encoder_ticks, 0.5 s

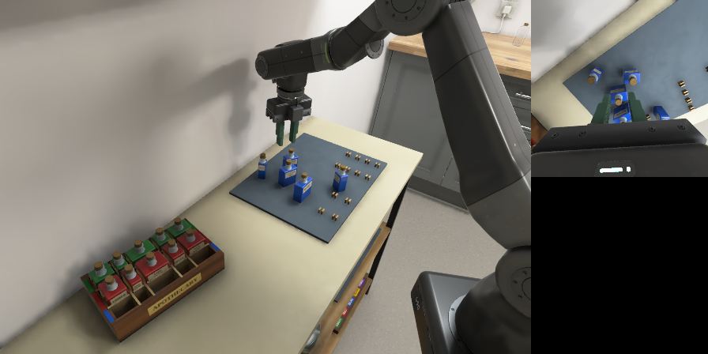R joints 41 52 61 0 66 13, 490 -453 137, 0 0 -100, -80 -60 0, 30. Torso joints 470. Base. Camera 432 375 638, 10 -79 -61, -99 -16 4
2509,2643,2747,2049,2802,2194,30,470,0,0,2048

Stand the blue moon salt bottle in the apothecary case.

2542,2678,2723,2050,2792,2168,30,470,0,0,2048
